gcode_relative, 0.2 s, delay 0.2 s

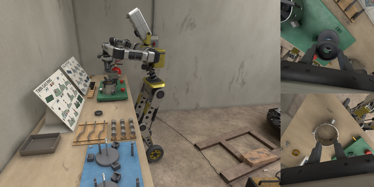R 290 -310 205, 0 0 -100, -73 69 0, 33. L 399 -28 184, 0 0 -100, 35 -94 0, 57. Base. Camera 562 1429 571, -29 -87 -40, -95 31 1

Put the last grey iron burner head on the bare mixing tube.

T2 G91 G1 X-2.0 Y-2.5 Z-14.5 A0.0 B0.4 C0.0 S47.3
